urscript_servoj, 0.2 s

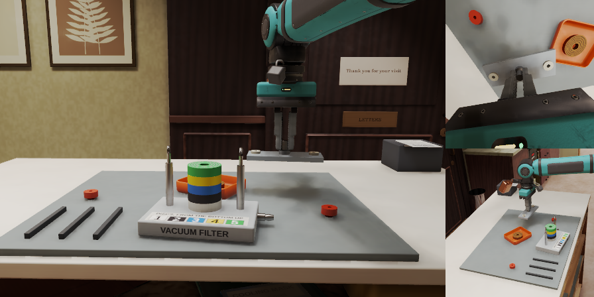R joints 18 17 76 0 87 19, 795 -239 117, 0 -1 -100, 60 80 -1, 13. Base. Camera 219 211 231, 87 -47 -17, -47 -88 0
servoj([0.3133, 0.3002, 1.3236, -0.0066, 1.5156, 0.3298])
rq_move(225)
set_base([0.000, 0.000, 0.0000])

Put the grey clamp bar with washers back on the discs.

servoj([0.2613, 0.2535, 1.3427, -0.0041, 1.5450, 0.3812])
rq_move(254)
set_base([0.000, 0.000, -0.0001])
